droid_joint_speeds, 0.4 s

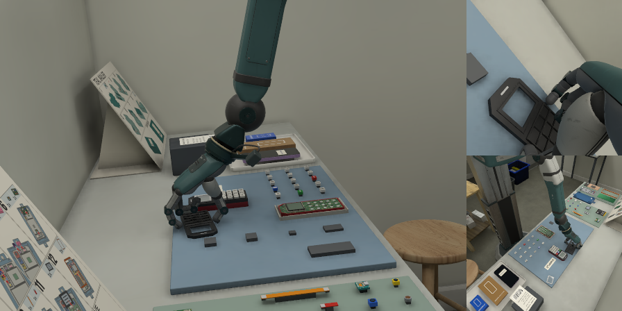R joints -9 97 67 -22 -8, 631 96 818, 3 -8 -100, 97 26 0, 40, tips 15 9 115, 15 84 116, 6 43 74. Torso joints 951. Camera 462 1191 1249, 8 -96 -26, -99 -5 -9

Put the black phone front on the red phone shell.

[0.00, 0.01, -0.01, 0.01, 0.00, 0.63, 0.003, 0.006, -0.006, 0.002, -0.007, -0.007, 0.000, 0.000, 0.000, -0.001]
